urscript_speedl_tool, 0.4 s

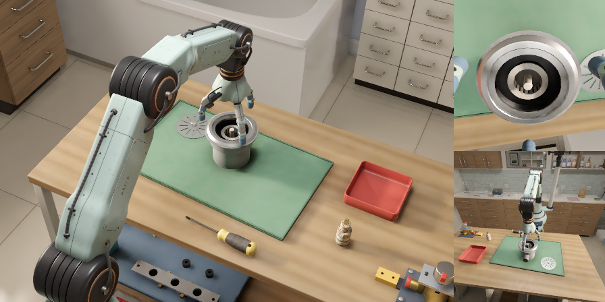R 13 1132 1222, 0 100 0, -35 0 94, 138, tips 0 -79 147, 67 37 147, -67 37 147. Base. Camera 1277, 0 71 70, 100 0 0

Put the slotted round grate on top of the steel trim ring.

speedl(in_tool([0.000, 0.000, -0.004, 0.00, 0.00, 0.00]), a=5)
rq_move(1)
set_thumb([0.000, 0.002, -0.003])
set_index([0.000, 0.000, 0.000])
set_middle([0.000, 0.000, 0.000])
set_base([0.000, 0.000, 0.000])
